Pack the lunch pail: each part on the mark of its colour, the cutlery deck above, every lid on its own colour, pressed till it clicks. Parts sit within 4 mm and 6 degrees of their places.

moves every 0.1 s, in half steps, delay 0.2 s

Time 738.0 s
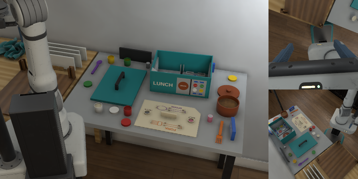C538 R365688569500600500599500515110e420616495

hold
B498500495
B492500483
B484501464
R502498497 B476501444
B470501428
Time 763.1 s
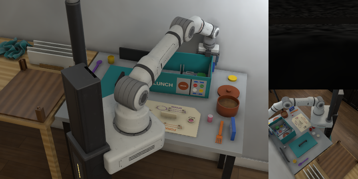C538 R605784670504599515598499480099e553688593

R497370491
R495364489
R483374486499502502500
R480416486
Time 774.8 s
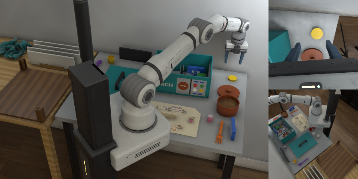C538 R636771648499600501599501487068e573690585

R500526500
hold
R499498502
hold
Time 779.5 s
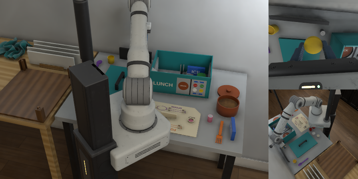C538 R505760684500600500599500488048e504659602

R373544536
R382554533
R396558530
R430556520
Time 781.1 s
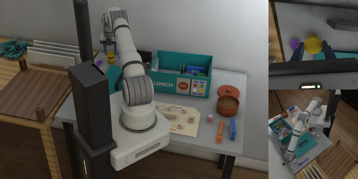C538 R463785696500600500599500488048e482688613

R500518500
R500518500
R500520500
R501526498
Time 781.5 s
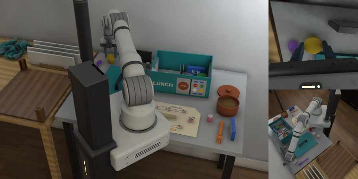C538 R463790696500600500599500488048e482691614

R501534498
R501538498
R501540498
hold
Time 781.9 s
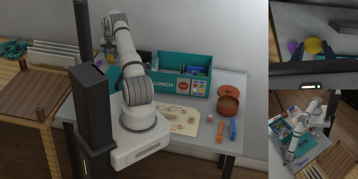C538 R463790696500600501599500488048e481692614

hold
hold
R501520498
R501496498
R505454496
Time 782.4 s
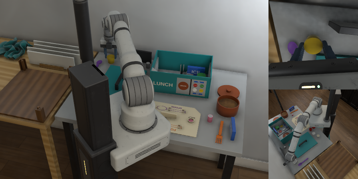C538 R463791696500600501599500488048e481693614

R514408490500498500500
R540380477500490500500
R569388460500482500500
R594406449500470500500
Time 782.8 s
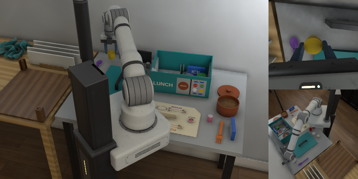C538 R464779695500600501599500489048e482685612

R608422439498460499500
R616438432498454499500
R620450432498452499500
R624458430500452500500
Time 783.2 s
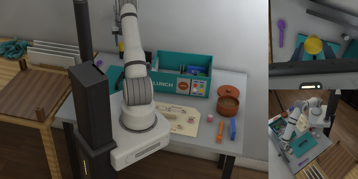C538 R484761684500600501599500512048e492662603

R624464430498452499500
R625470429498452499500
R625474429498452499500
R627478430500452500500
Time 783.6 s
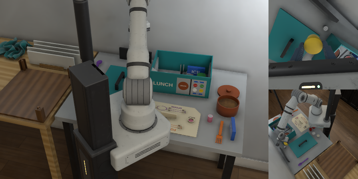C538 R509753670500600500589500545048e505647592

R627482430500452500500
R628486428500452500500
R626488427498452499500
R628492428498452499500
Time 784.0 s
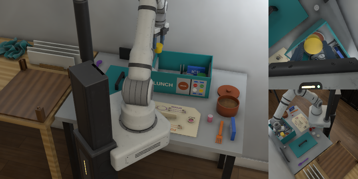C538 R535748656499600501569500572048e516639582

R627496430498452499500
R628500428501454498500
R626506427501458498500
R621512431500468500500
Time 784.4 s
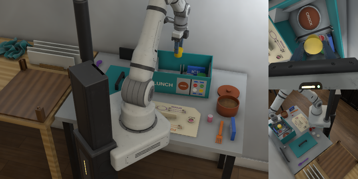C538 R558747644499600500545500589048e527635574

R611520438498480499500
R582526455498490499500
R551528472
R522518489
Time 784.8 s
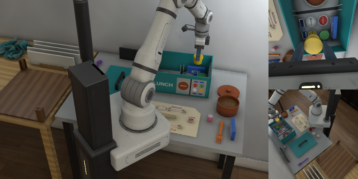C538 R585750628499600500523500597048e539636568

hold
hold
hold
hold
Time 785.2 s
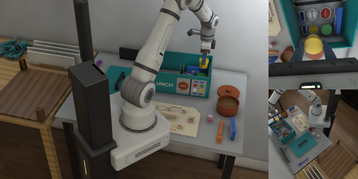C538 R590753626500600500522501598048e543639568

R497520500
R497546500
R497578500
R500596500
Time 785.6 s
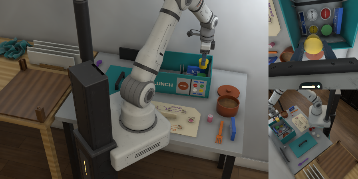C538 R590756626500600500522500597048e543639569

R500606500
R500602500
R500580500
R500552500
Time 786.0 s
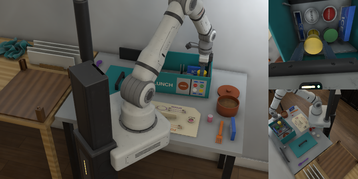C538 R590775626500600499522501597048e549647576

R500524500
R498508499
hold
hold
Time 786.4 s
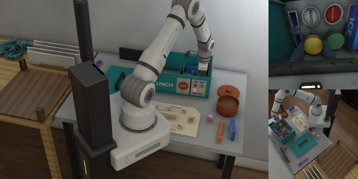C538 R590785626500600500522500597048e553654581

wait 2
R500500500
R500502500
R500506500
R500508500
R500510500
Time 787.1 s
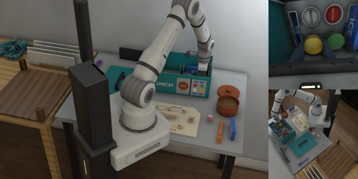C538 R589785626500600500522500597048e553655581

R500510500
R500512500
R498512499
R498508499
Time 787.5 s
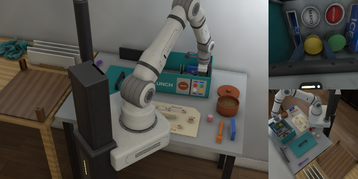C538 R590787626500600500522500597048e553656581

hold
R500500500
hold
hold
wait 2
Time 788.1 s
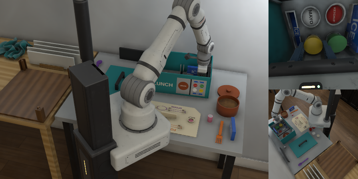C538 R589789626500600500522500597048e554657582

hold
R500500500500500500510
R500500500500500500504
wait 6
R498478499
R498452499
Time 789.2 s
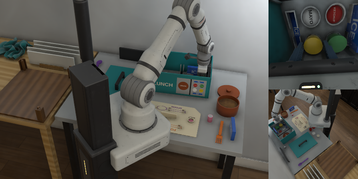C538 R590789626500600500522500597052e554657582

R500416500
R503394500500500500497
R515384496
R534390490500502500496
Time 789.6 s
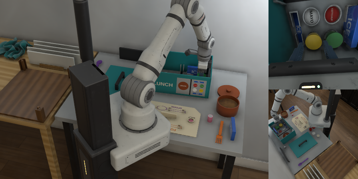C538 R589780626500600500522500597052e551651579

R570420480500504500500
R599456469500506500500
R617498465500506500500
R620526464500506500500
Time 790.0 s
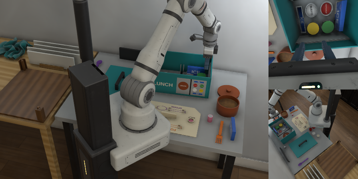C538 R596758624500600500523500597046e548642570

R607556469500506500500
R589576474
R552590485
R522592493
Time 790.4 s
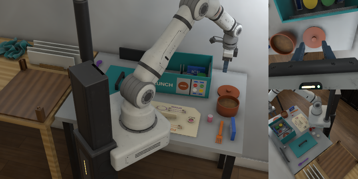C538 R620762618500600500528500596046e561651568

R501578498
R498556499
R499528502
R499510502500502500500
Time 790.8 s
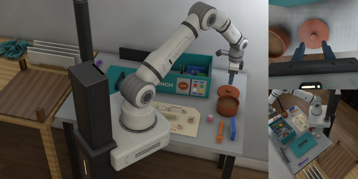C538 R627780616500600500528500596046e570663571

hold
R498498499
R498502499
R500524500
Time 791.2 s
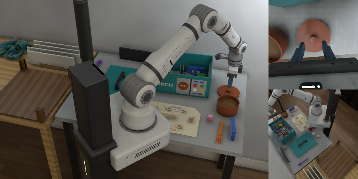C538 R627784616500600500529500596046e571665572

R503548500500500500487
R503560500
R501552498
R498532499
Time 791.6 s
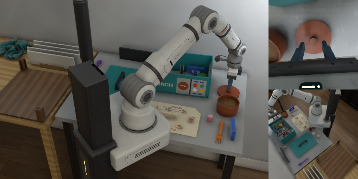C538 R627788616500600500529500596043e572668573

hold
hold
R498498499500500500482
hold
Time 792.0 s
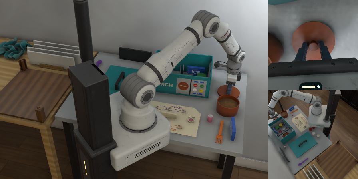C538 R627796616500600500529500596033e574672574

R500500500
hold
hold
hold
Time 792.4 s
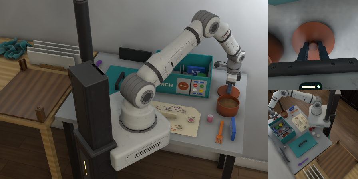C538 R627795616500600500529500596025e574672574

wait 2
R500474500
R500444497
R493406483
R481388460
R467396426
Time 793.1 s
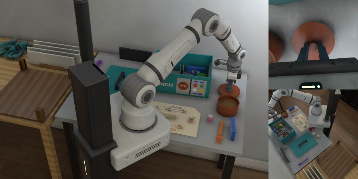C538 R627790616500600500529500596024e573669573

R453424396
R445460379
R447488380
R457510407
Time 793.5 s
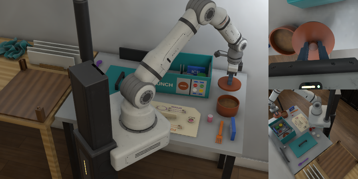C538 R621771602500600501529499596024e565650562

R473520440
R488516472
hold
R498500499
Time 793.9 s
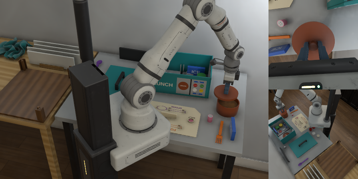C538 R613771583500600500529500596024e561641552

hold
R503502500
R518512495
R531526490
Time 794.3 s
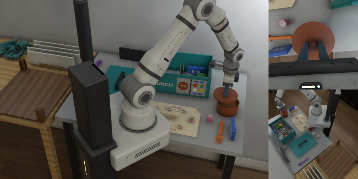C538 R612772581500600500529500596024e561641552

R527536492
R512538496
R503528500
R500522500
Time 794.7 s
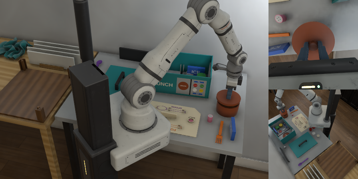C538 R617777580499600500529500596024e566645552

R500518500
R500518500
R500518500
R500522500
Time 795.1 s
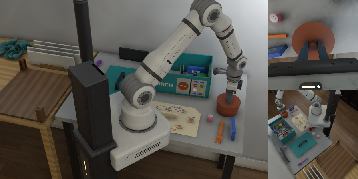C538 R617782580500600500529500596024e568649554

R500524500
hold
hold
R500506500500500500500
R500484500
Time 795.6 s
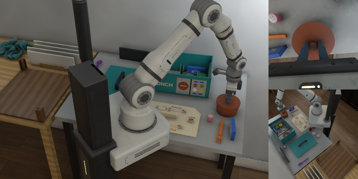C538 R617782580500600500529500596024e569649554

R500442500
R498398499
R497368500
R494360505
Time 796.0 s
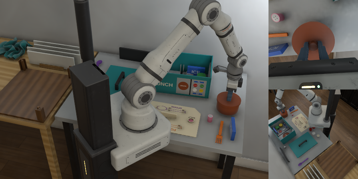C538 R617776580500600500529500596024e567647553

R476364524500498500500
R452378545
R426404568501498498500
R411432582500496500500
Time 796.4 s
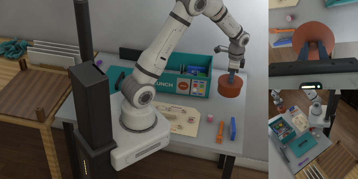C538 R614749583500600500528500596024e553634547

R400456591500496500500
R398472595500496500500
R394486597
R394496597500496500500
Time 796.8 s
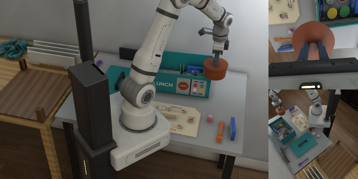C538 R596736600501600500526500596024e538627548

R394504597
R394510597502496501500
R394516597
R397522596500498500500
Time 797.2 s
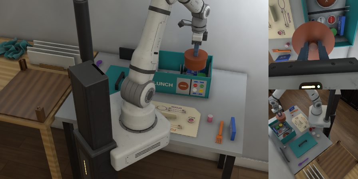C538 R574736619501600500524500597024e529626554

R400526594500498500500
R409530585
R431528564
R455524540
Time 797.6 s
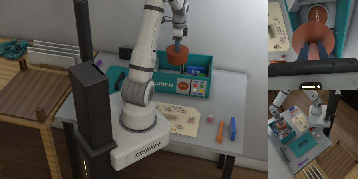C538 R553741638501600500522500597024e524629565

R479514520
hold
hold
hold
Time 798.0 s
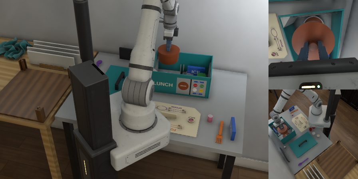C538 R545745645500600500522500597024e521633573

R498518499
R496542499
R496572499
R498590499
R500600497
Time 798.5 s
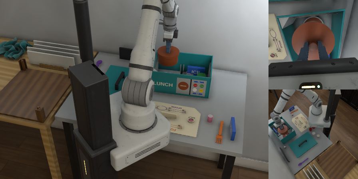C538 R545748645500600500522500597024e521634575

R501594498
R500574500
R498548499
R498522499
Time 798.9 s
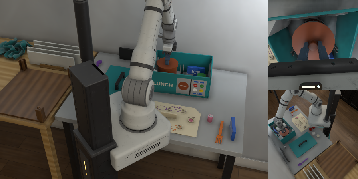C538 R545769645500600500522500597024e525643584

hold
hold
hold
hold
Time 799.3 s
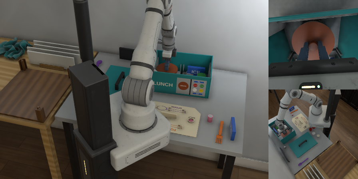C538 R544776645500600500522500597024e526647588

hold
hold
R500494497
hold
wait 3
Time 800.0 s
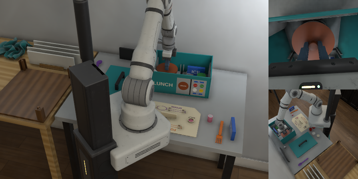C538 R544776645500600500522500597024e526646588

R499498502
R500500503
R500504503
R500508500
R500508497
R500508497
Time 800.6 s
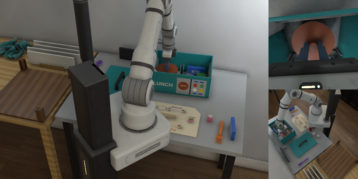C538 R545777645500600500522500597024e526647588

R500506500
R500508500
R500508500
R498508499
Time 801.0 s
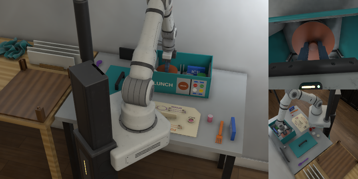C538 R545779645500600500522500597024e526648589

R500502500
R498496499
hold
hold
